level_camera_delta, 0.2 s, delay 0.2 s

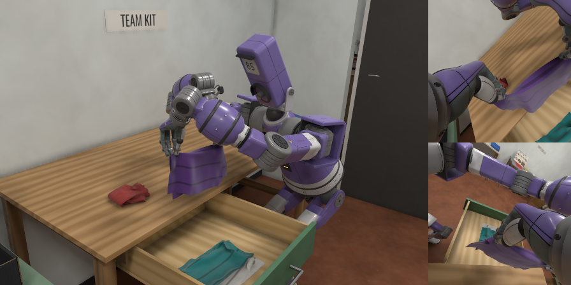R 37 459 1245, 0 100 1, 57 1 -82, 0, tips 13 38 124, 21 45 124, 8 50 126, -13 47 122. L -116 458 1137, 0 100 0, 58 0 -82, 0, tips 16 -40 124, 22 -51 126, 5 -47 126, -13 -47 122. Base. Camera 1491, 1 35 94, 100 -3 0

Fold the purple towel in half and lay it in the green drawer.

R500500500500500500500t507535482i497483490m497488494r500500500 L500500500500500500500t503466483i496520490m500510494r500500500 B532523619
